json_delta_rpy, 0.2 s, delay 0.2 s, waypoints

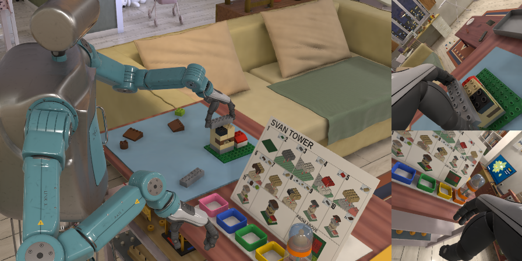R 385 -321 947, 0 0 -100, 100 0 0, 57, tips 15 10 124, 21 83 125, 4 83 125. L 535 340 927, 0 1 -100, -87 -49 0, 96, tips 14 7 124, 21 -104 124, 4 -103 125. Base. Camera 308 -1316 1852, 7 86 -50, 100 -8 1

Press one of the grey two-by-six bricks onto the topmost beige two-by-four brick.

{"right": {"position": {"x": 0.1, "y": -0.9, "z": -0.3}, "rotation": {"roll": 0.2, "pitch": 0.0, "yaw": -0.1}, "thumb": {"thumb_x": 0.2, "thumb_y": -0.5, "thumb_z": 0.0}, "index": {"index_x": 0.0, "index_y": 0.1, "index_z": 0.0}, "middle": {"middle_x": 0.0, "middle_y": 0.2, "middle_z": 0.0}}, "left": {"position": {"x": -0.3, "y": -0.7, "z": 7.8}, "rotation": {"roll": 0.0, "pitch": -0.2, "yaw": -0.6}, "thumb": {"thumb_x": 1.0, "thumb_y": 5.1, "thumb_z": -1.0}, "index": {"index_x": 0.0, "index_y": -1.6, "index_z": 0.0}, "middle": {"middle_x": 0.0, "middle_y": -2.7, "middle_z": 0.0}}, "base": {"forward": -0.1, "left": 0.1, "turn_left": 0.0}}
